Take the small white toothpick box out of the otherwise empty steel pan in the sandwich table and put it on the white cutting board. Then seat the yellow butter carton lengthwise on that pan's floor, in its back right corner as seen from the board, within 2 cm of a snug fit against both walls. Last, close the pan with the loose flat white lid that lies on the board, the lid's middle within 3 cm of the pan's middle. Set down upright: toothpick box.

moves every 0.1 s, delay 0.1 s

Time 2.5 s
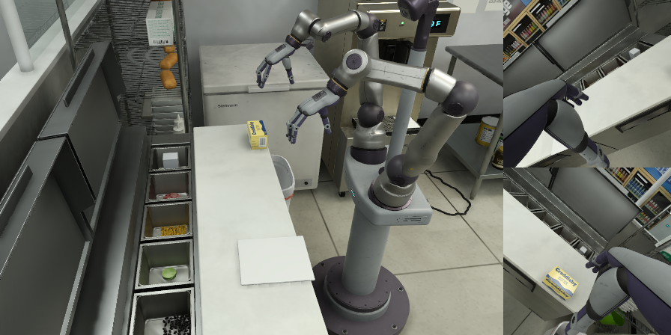C534 R523659630501600500403501477106t516488636i528615637m506616638r482616634 L542658530500600501597500523105t517512636i528385637m505384638r482384634

hold
R497504498t500506501i499494501m500494500r501494500
R491511494500501500500t500511501i499489501m500488500r501488500
R483520490500502500500t500508501i499489500m500488500r501488500
R477528486500503500500t500505500i500496500m500495500r500496500
R473534484500504500500t500501500r500498500
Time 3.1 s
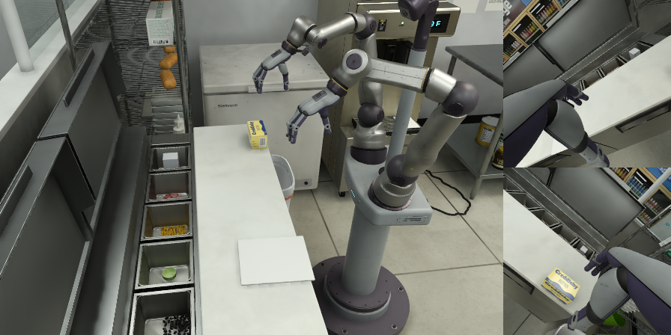C534 R518665627501600500402501479090t517497637i527604638m506604638r483604634 L542658530500600500597500523105t517512636i528385637m506384638r482384634

R472538483500504501500t500511501i500496501m500497500r500499500
R475539486500503501500t500502500i500498500m500498500
R479542489500503501500t500509501i500496501m500497500
R485537493500503501500t501519500i499490501m500493500
R491527497500502501500t500497499i500501499m500501500
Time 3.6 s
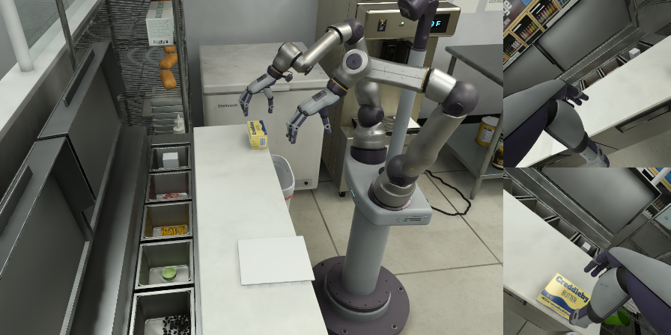C534 R505687619501600500401501485080t517505638i527601639m506602638r483603634 L542658530500600500597500523105t517512636i528385637m505384638r482384634

R495516499499502501500m500502500
R498506500
R500501500500500500500
Rt500498500
Rt500500501i500499500m500499500r500499500
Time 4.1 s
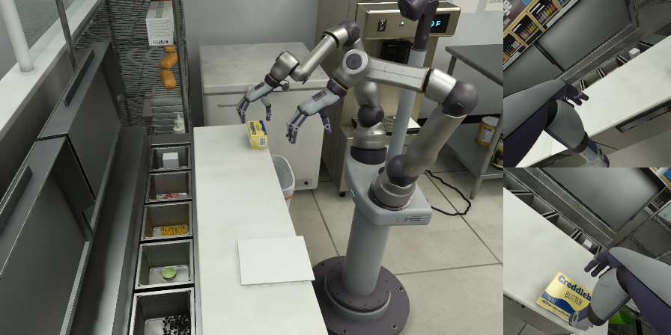C534 R503693619500600500401500487085t516501637i527602638m505602638r484603634 L542658530500600501597500523105t517512636i528385637m506384638r482384634

R501505500t500501500
R502514500500499500500t500501500
R502521500
R501524499
R501523499
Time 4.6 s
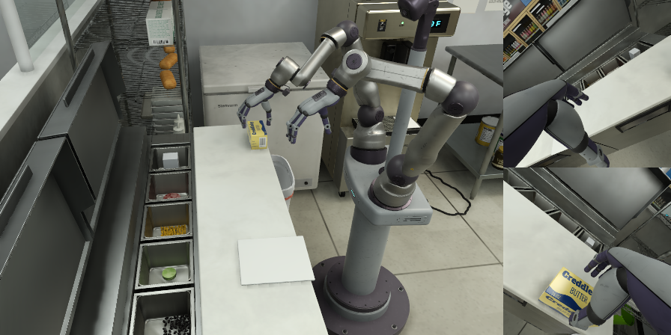C534 R504699619500600500401500486084t516501637i527602638m505602638r484603634 L542658530500600501597500523105t517512636i528385637m506384638r482384634

R501522500
R500515500
hold
hold
R500500500i500498500
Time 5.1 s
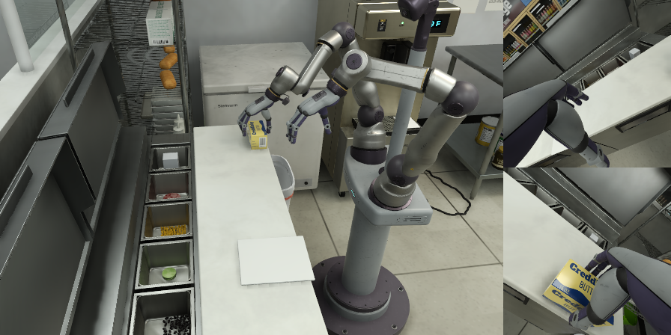C534 R504707619500600500401500486084t516501637i527602638m506602638r484603634 L542658530500600501597500523105t517512636i528385637m505384638r482384634

Rt500505500i499494500m500495500r500495500
hold
Ri499494500m500495500r500495500
Rt500504500i499494500m500495500r500495500
Rt500504500i499494500m500495500r500495500
Rt500504500i499495500m500495500r500495500
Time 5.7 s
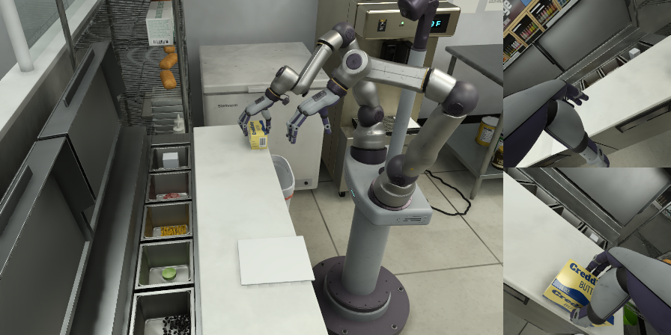C534 R504707619500600500401500486070t517507637i526593638m505595638r484596634 L542658530500600501597500523105t517512636i528385637m506384638r482384634

Rt500504500i500495500m500495500r500495500
Rt500499500i500495500m500495500r500495500
Ri500495500m500495500r500495500
Ri500501500m500495500r500495500
Ri500501500m500494500r500495500
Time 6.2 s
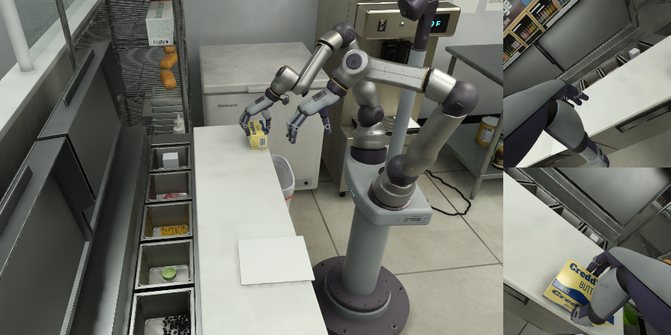C534 R504707619500600500401500486063t517507637i526587638m506588638r485588634 L542658530500600501597500523105t517512636i528385637m505384638r482384634

Rt500505500i500498500m500499500r501494500
Rt500513500i499493500m500498499r500496500
Rt501521499i499489499m500496499
R500494498t501521498m500495498r500497499
R499486494t501521498i499489498m500494498
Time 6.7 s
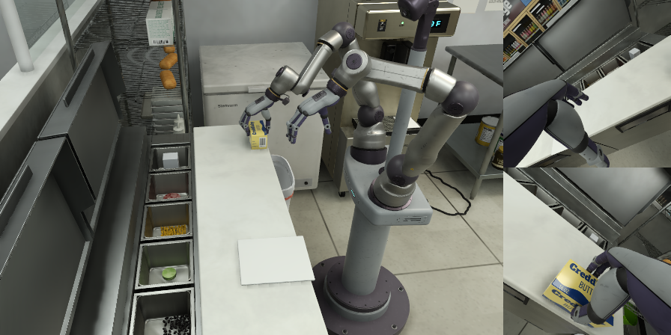C534 R504707619500600500401500486059t517510637i526586638m505586638r485585634 L542658530500600501597500523105t517512636i528385637m505384638r482384634

R496484482t500520498m500493498
R493488467i499488498
R491494456
R490497450m500494499
R489499447
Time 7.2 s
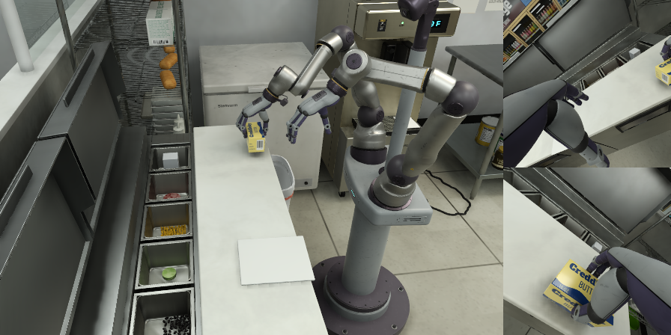C534 R501702603501600500401501486058t517511637i526585638m506585638r485585634 L542658530500600500597500523105t517512636i528385637m506384638r482384634

R489499447
R491501458
R494504470
R497508484
R499511494
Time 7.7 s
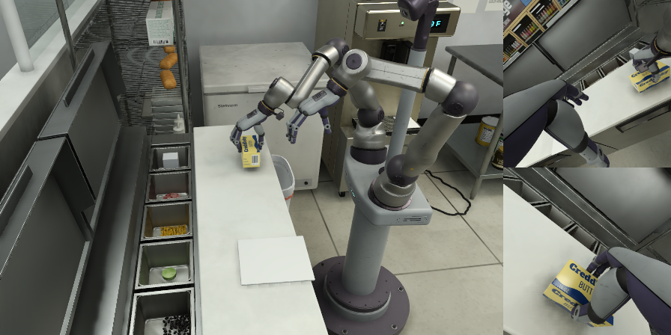C534 R496704580500600500401500486058t517511637i526585638m505585638r485585634 L542658530500600500597500523105t517512636i528385637m506384638r482384634

R499509499
hold
hold
R501499500t499519498i499490499
R501501500t499509499i500495499m500497499r500499500
Rt500499500i500501500m500501500r500501500
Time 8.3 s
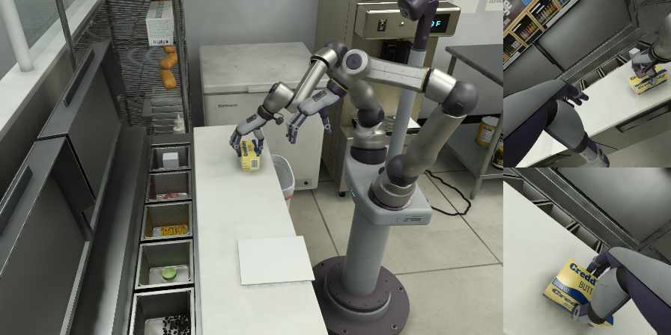C534 R495707579500600500401500486058t517511637i526585638m506585638r485585634 L542658530500600501597500523105t517512636i528385637m506384638r482384634

hold
Rt500499500i500501500m500502500r500501500
Rt500499500i500502500m500502500r500502500
Rt500497500i500503500m500503500r500503500
Rt500492500i501512500m500511500r499512500
Rt500489500i501514500m500514500r499515500
Rt500494500
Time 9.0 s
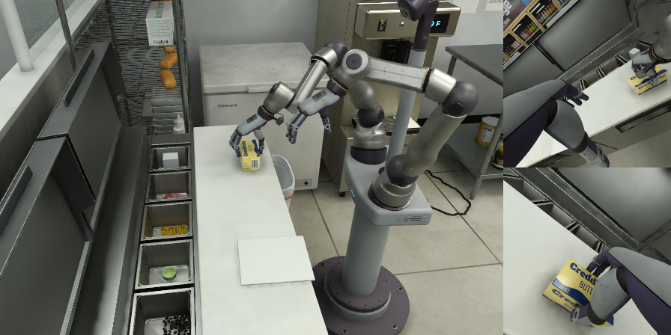C534 R496707579500600500401500486070t517505637i526592638m505591638r485591634 L542658530500600501597500523105t517512636i528385637m505384638r482384634

Rt500499500
Ri500501500r500502500
hold
R500493500
R500483500
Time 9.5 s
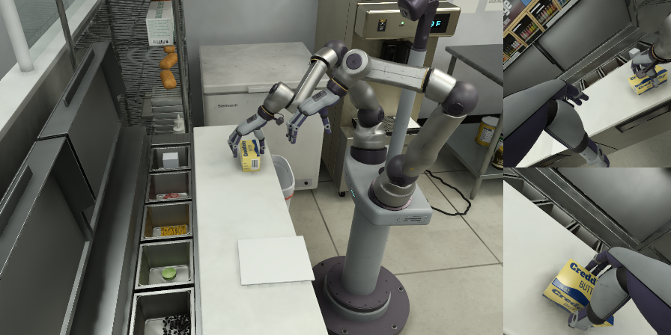C534 R496707579500600500401500486086t517500637i527602638m506602638r484603634 L542658530500600501597500523105t517512636i528385637m506384638r482384634

R494475502500500501500
R486473506500500502500
R474479510499500503500
R460492515499499505500
R452502517499499507500
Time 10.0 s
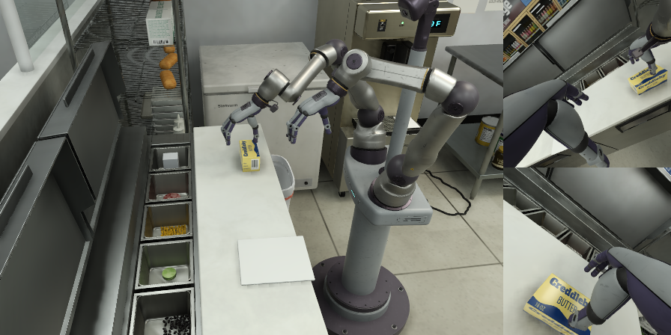C534 R487695583497600499401496486086t517500637i527602638m506602638r484603634 L542658530500600501597500523105t517512636i528385637m506384638r482384634

R450504518499499507500
R449505518498499507500
R449505518498500507500
R449504518499500508500
R449504518499499508500
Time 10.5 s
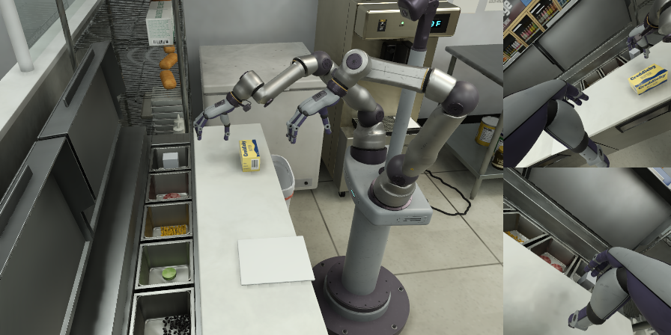C534 R459698592485599496402484485086t517500637i527602638m505602638r484603634 L542658530499600500597500523105t517512636i528385637m505384638r482384634

R450507518498499507500
R451512517498499507500
R455519514498500509500
R459528512498501510500
R467529509499501510500
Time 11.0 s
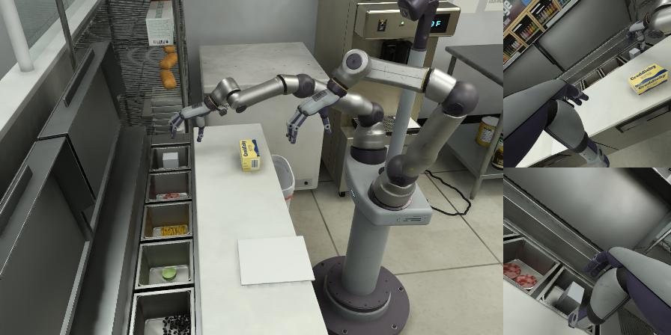C534 R433705601471595493406470485086t517500637i527602638m506602638r484603634 L542658530499600500597500523105t517512636i528385637m506384638r482384634

R476525505499501508500
R486516502499500505500
R494506500
R498501499
hold
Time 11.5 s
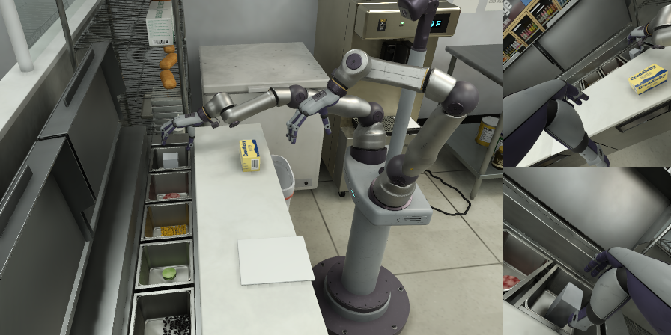C534 R424714604462592492409461486086t517500637i527602638m505602638r484603634 L542658530500600501597500523105t517512636i528385637m506384638r482384634

hold
R500500500
R499501500
R496509499499500501500t500504500i500497500m500499500
R492517498499500503500t500501500i500499500m500499500
R489523498500501504500m500499500
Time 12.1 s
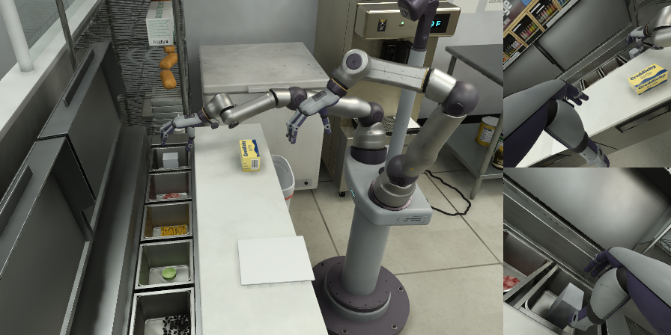C534 R423715603461592491409460486085t517500637i527602638m505602638r484603634 L542658530500600501597500523105t517512636i528385637m505384638r482384634

R489524497500501504500i500501500m500501500
R491521498499500503500m500501500
R494516499
R497514500499499501500
R498514500
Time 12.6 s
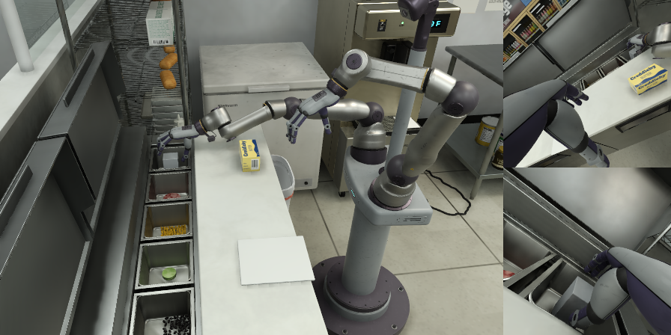C534 R418726602457590491411456487084t517501637i527601638m505603638r484603634 L542658530500600500597500523105t517512636i528385637m505384638r482384634

R498513500
R498513499t499498499
R499510500t499496499
hold
Rt500491499
